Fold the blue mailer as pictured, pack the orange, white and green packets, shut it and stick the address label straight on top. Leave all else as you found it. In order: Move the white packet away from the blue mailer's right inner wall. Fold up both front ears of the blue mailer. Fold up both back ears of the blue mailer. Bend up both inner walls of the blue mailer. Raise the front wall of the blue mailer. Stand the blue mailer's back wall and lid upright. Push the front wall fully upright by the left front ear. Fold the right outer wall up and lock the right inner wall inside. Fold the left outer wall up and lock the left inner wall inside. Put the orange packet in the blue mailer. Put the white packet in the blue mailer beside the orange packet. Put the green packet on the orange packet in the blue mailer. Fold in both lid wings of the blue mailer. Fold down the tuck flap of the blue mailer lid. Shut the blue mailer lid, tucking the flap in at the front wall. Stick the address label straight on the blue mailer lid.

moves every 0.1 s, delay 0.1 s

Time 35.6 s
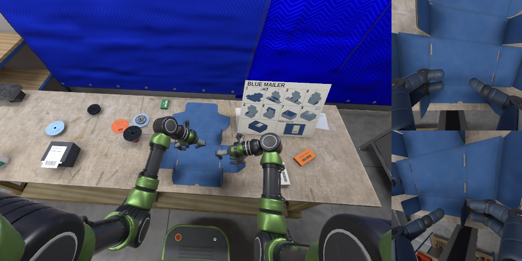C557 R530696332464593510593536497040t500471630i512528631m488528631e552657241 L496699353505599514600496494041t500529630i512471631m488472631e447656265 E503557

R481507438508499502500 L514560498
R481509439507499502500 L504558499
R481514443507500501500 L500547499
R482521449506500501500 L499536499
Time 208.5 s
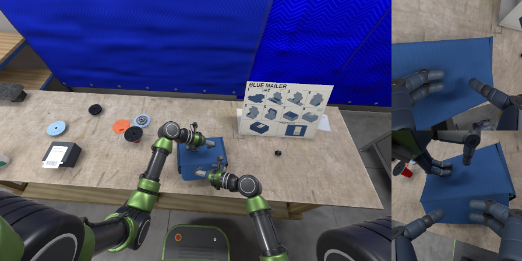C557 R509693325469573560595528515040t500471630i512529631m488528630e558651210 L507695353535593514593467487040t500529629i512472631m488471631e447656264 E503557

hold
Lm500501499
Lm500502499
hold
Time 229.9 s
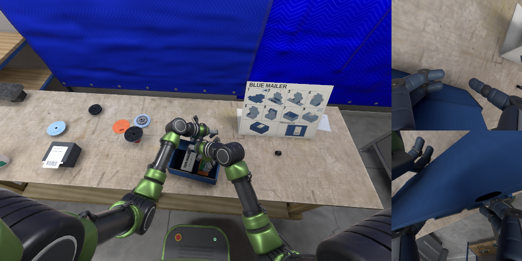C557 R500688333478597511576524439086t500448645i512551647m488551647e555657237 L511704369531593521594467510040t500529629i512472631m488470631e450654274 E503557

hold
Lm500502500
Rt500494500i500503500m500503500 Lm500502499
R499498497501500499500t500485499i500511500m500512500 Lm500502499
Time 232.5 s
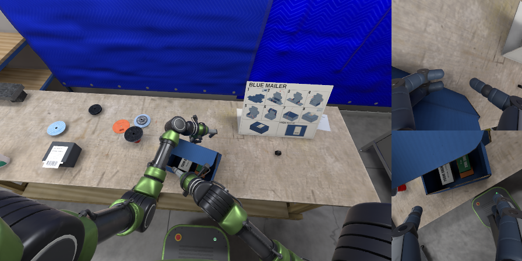C557 R490683308492593537582528449126t500425645i512575647m488574647e574653227 L508704372530594515595469508052t500535635i512466636m488466636e451651282 E503557

R486560511497494487500 L473503520484510505500t500523508i500474507m500474507
R493553514498495491500 L478506511487508504500t500528502i500473502m500474502
R501542515 L487511499t500521500i500484501m500484501
R505532516 L494512492i500488499m500488499
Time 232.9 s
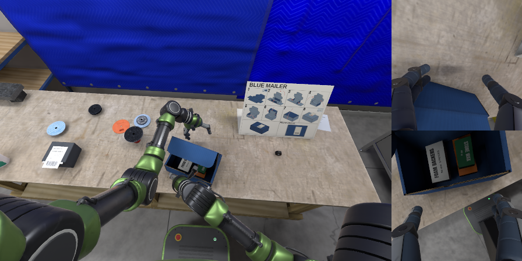C557 R486700310502594534587515454126t500425645i512575647m488574647e569655230 L501705377526597498597474504107t500562646i512438647m488438647e452646293 E503557

R507521515500500499500 L499510490498501501500
R507513515500500500500
R508506513500496500500 Lm500499500
R511503512500491500500 L500501499
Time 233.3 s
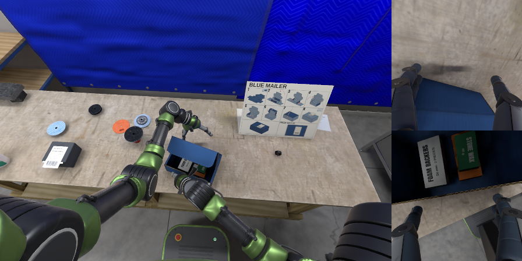C557 R488708316503594534588513455126t500425645i512575647m488574647e566656231 L500709375525597493597476502126t500575645i512426646m488426647e451645295 E503557

R513501510500487500500
R514500509500485500500
R514499509500484500500
R514499510500484500500i500499500
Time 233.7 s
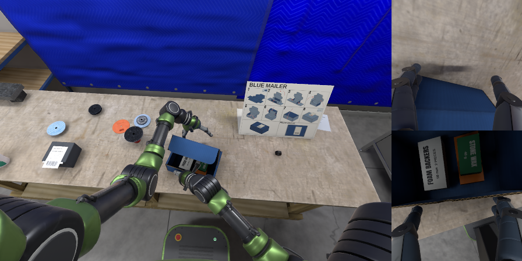C557 R492709319499594533593513467126t500425645i512575647m488574647e564655228 L500709375524597493597476502126t500575645i512426646m488426647e452645295 E503557

R514499512501484500500
R514499513501484500500
R514499513501484500500i500499500
R514498513501484500500
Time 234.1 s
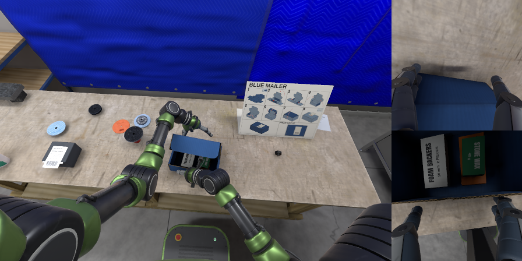C557 R496709323494594533598513483126t500425645i512576646m488574647e561656228 L500709375524597493597476502126t500575645i512426646m488424646e452645295 E503557

R513498514501484500500i500496501
R513498513501484500500i500494502 Lm500504501
R509497507500488500500i500492503 Lm500505502
R506494498i500489504 Lm500507503
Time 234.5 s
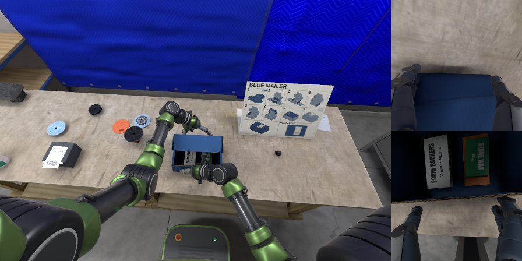C557 R501709327488594531599513498126t500425645i512581643m488574647e558656229 L499709375524597493597476501126t500575645i512426646m488421644e452645295 E503557

R503486486i500487505 Lm500509504
R502478478i500486506 Lm500510504
R502479480 Lm500509503
Ri500499501 Lm500503501
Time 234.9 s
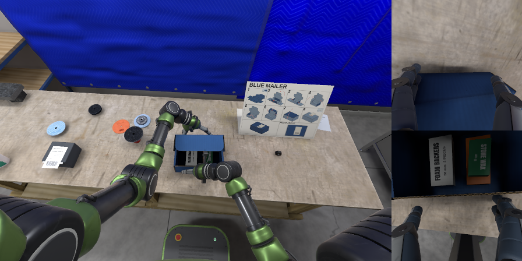C557 R502706324486594531599513503126t500425645i512571647m488574647e559656227 L500709375524597493597476502126t500575645i512426646m488426647e452645295 E503557

R501494494i500505499 Lm500498499
Ri500506498 Lm500496499
hold
hold
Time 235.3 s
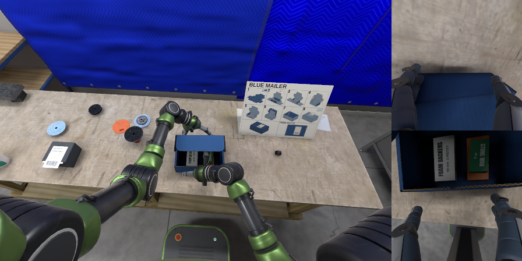C557 R502703321487594531599513503126t500425645i512573647m488574647e560655225 L500709375524597493597476502126t500575645i512426646m488427647e452645295 E503557

R501477495495510505500 L506499501500502500500
R503455492489520509500 L513499502500505500500
R505435490484528513500 L520499501500508500500
R506429490482531515500 L524499497501510500500
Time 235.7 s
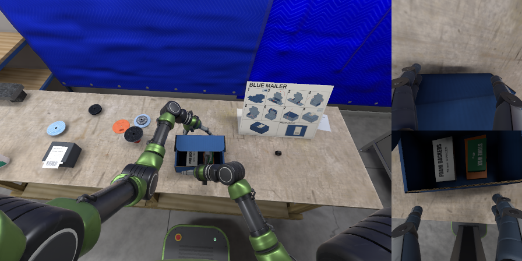C557 R503695320485595526598518491126t500425645i512574647m488574647e560655224 L502709376524597492597476500126t500575645i512426646m488426647e453643297 E503557

R505430493481533516500 L522499494500509500500
R505436500480534516500 L518499492500507500500
R503448515480534516500 L511499491500504500500
R503462531481533516500 L505499492
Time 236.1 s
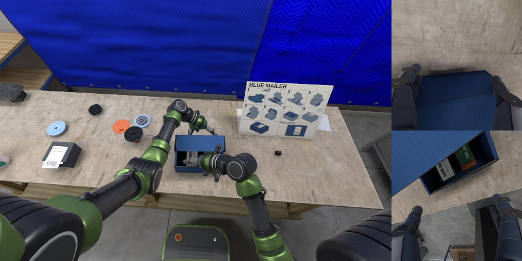C557 R504675318476596514584528454126t500425645i512574647m488574647e558656227 L508709374523597490597476491126t500575645i512426646m488426647e456642299 E503557

R504481548485526512500
R506498556490517508500
R502513543495509504500
R495523522498504502500
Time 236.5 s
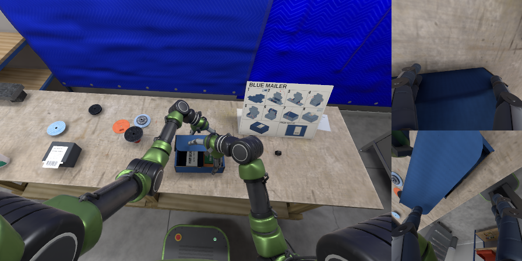C557 R505669332466594506565528429126t500425645i512574647m488574647e553657241 L509709373523597490597476490126t500575645i512426646m488426647e456642298 E503557

R487528502 L500499498
R480529492
R476531489
R474533489t500506503 Lm500502501
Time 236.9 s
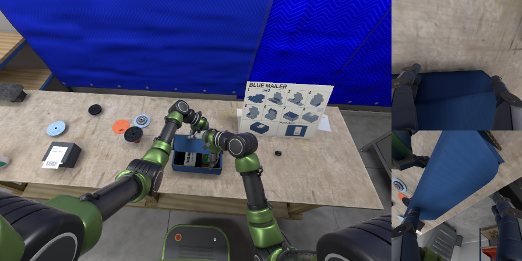C557 R502674335464593507563530428126t500420643i512574647m488574647e553657239 L509709373523597491596476490126t500575645i512426646m488424646e456643298 E503557

R472535491t500511505 Lm500503501
R473532493t500512505
R480522495t500508503
Rt500505502 Lm500501500
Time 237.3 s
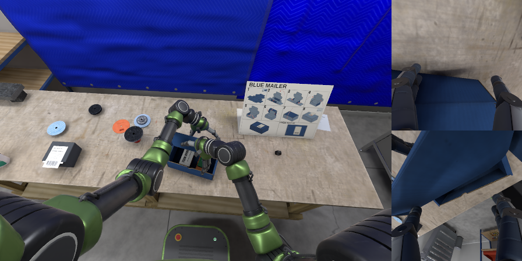C557 R493685333465593507563529428126t500427646i512574647m488574647e555657237 L509709373523597490596476490126t500575645i512426646m488426647e456642298 E503557

R495504496
Rt500501501
Rt500499500
Rt500498500
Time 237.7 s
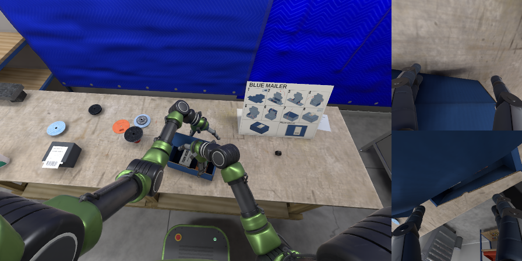C557 R492687332465594507563528428126t500430647i512574647m488574647e555657237 L509709373523597490597476490126t500575645i512426646m488427647e456643298 E503557

Rt500497499
Rt500497499 Lm500499500
Rt500497498
Rt500497498 L499499499
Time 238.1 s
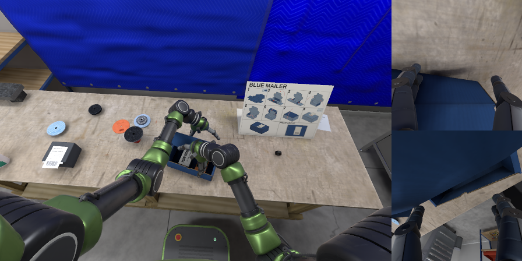C557 R491687332465594506563528428126t500427647i512574647m488574647e555657237 L509709373523597490596476490126t500575645i512426646m488427647e456642298 E503557

hold
Rt500497499
hold
L500500499m500499499
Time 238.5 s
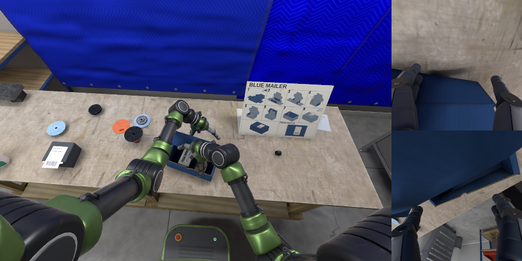C557 R491687332465594506563528428126t500425645i512574647m488574647e555657237 L509709373523597490596476490126t500575645i512426646m488427647e456642298 E503557

hold
hold
R498499494
R496498488t500500499 Lm500498500
R492497478t500501500
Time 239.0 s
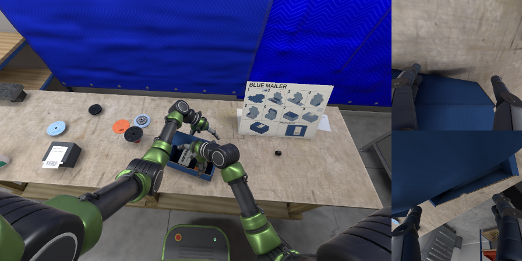C557 R491687331465594506563528428126t500423645i512574647m488574647e555657237 L509709373523597490597476490126t500575645i512426646m488426646e456642298 E503557

R489498471501499498500 Lm500499500
R489503469507494491500
R491509471514489482500
R492514473520484474500
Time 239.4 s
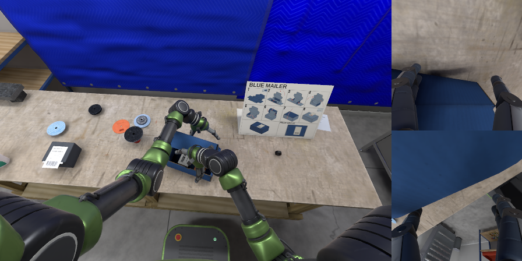C557 R489687325468594508565528429126t500424645i512574647m488574647e558657233 L509709373523597490597476490126t500575645i512426646m488425647e456642298 E503557

R494518476523482471500
R496524480522482472500
R498530487520484475500 Lm500501500
R501535497514489483500
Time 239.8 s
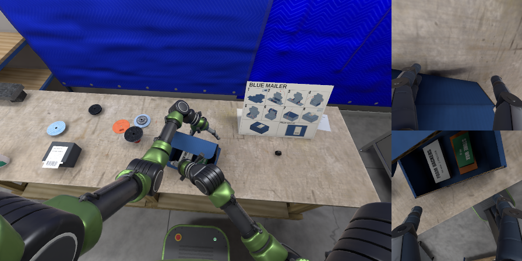C557 R487693317495596527584519449126t500425645i512574647m488574647e564656231 L509709373523597490597476490126t500575645i512426646m488425646e456642298 E503557

R504537507508494490500
R506535513
R507531515
R506522515
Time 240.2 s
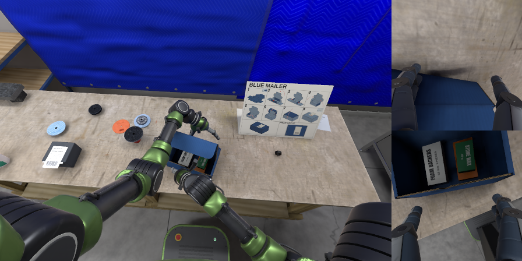C557 R489704320504593536590512457126t500425645i512574647m488574647e564656232 L509709373523597490597476490126t500575645i512426646m488426647e456642298 E503557

R506514513501499500500
R508507510503496499500
R512503506506491498500
R515502503508488497500
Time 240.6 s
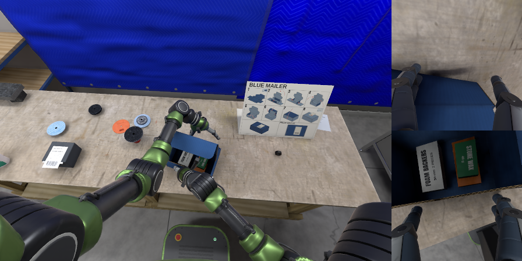C557 R490709323504593537590513458126t500425645i512574647m488574647e563656232 L509709373523597490597476490126t500575645i512426646m488426647e456642298 E503557

R517501502509486497500
R518501502509485497500
R518501503509485497500
R518501504510485497500
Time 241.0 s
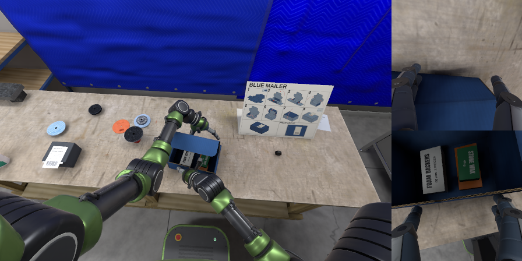C557 R495709325501589545595512472126t500425645i512575646m488574647e565655227 L509709373523597490596476490126t500575645i512426646m488426646e456642298 E503557

R516502504511486497500
R511503501517490496500i500497501
R506504497522494495500i500495501 Lm500502501
R502503496519498496500i500494502 Lm500503502
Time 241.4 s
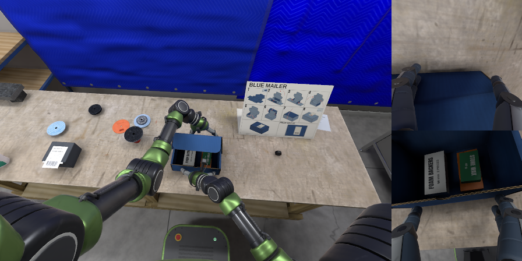C557 R501710326497582557599511489126t500425645i512578645m488574647e568653220 L509709373523597490596476489126t500575645i512426646m488424645e456642298 E503557

hold
Ri500495502 Lm500504502
hold
R499500499501499500500 Lm500504501
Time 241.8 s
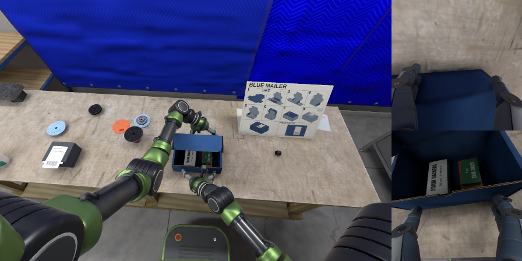C557 R501711326499574567599510491126t500425645i512574646m488574647e570653220 L509709373523597490596476490126t500575645i512426646m488425646e456642299 E503557

hold
hold
Lm500503501
Ri500497502
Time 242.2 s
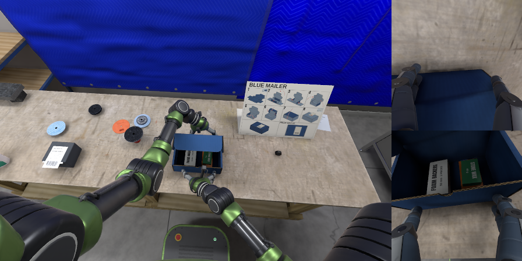C557 R501711326498574568599510491126t500425645i512574646m488574647e571652219 L509709373523597490597476490126t500575645i512426646m488426647e456642299 E503557

hold
R499497498 L498496500
R502485491498499501500 L491481509
R507472484495498503500 L480465518501500500500
R513460483491496506500i500499500 L462459520502499500500m500500501
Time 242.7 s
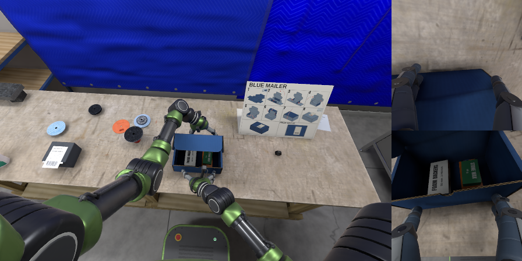C557 R502708324497575566599511492126t500425645i512572648m488574647e572652217 L507705375523597491596476490126t500575645i512426646m488428647e455642299 E503557

R519455487486495510500i500502499 L445465514504499500500m500498499
R522451494482493513500 L432474508504498500500m500498499
R524450499479491516500 L425480504505498499500
R525449503478489517500 L423483503505498499500
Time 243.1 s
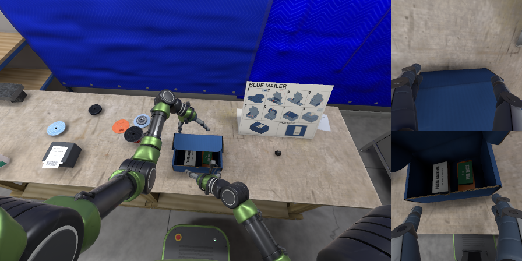C557 R508694321484584552598522495126t500425645i512573647m488574647e565651211 L489696380524597495597476490126t500575645i512426646m488427647e448643298 E503557

R527449506477489518500 L422484502505498500500
R529451509477489518500 L423485502505498500500
R530453513477489517500 L424485500505498500500
R527461521479491514500 L427485492505498500500
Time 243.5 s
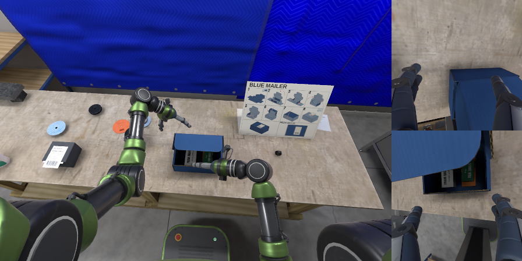C557 R514681322465588531593538498126t500425645i512573647m488574647e555654217 L469692381525597500596475491126t500575645i512426646m488426647e442645296 E503557

R522470529483492511500 L434486480
R514481539487495507500 L453490461503499500500
R508490546492496505500 L474493443
R503497552 L491497429
